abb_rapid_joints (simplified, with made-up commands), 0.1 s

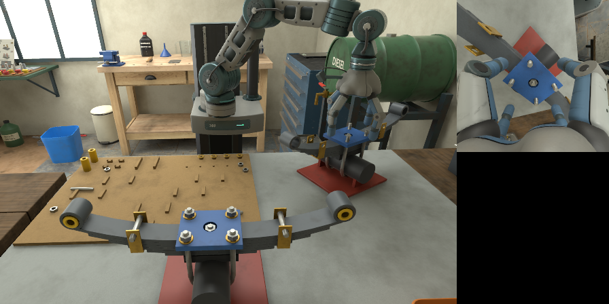R joints -7 -48 30 74 -2 76 -60, 480 391 176, -1 1 -100, -46 89 1, 127, tips 0 -73 157, 73 0 158, 0 73 157, -73 0 157. Torso joints 592. Base. Camera 1216 36 487, -89 1 -46, 2 100 -2
MoveAbsJ [-7.0,-47.7,30.3,73.7,-2.4,75.9,-60.3], v10, fine, tool0;
g_MoveTo 126.5;
Set_thumb [0.0,-72.9,157.2];
Set_index [72.7,0.0,157.7];
Set_middle [0.0,72.6,157.4];
Set_ring [-72.9,0.0,157.4];
Set_torso [591.6];
Set_base [0.0,0.0,0.0];

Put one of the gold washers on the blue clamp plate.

MoveAbsJ [-8.1,-46.3,29.4,71.7,-3.1,78.9,-60.0], v150, fine, tool0;
g_MoveTo 126.2;
Set_thumb [0.0,-72.7,157.3];
Set_index [73.1,0.0,157.6];
Set_middle [0.0,72.8,156.9];
Set_ring [-72.6,0.0,157.2];
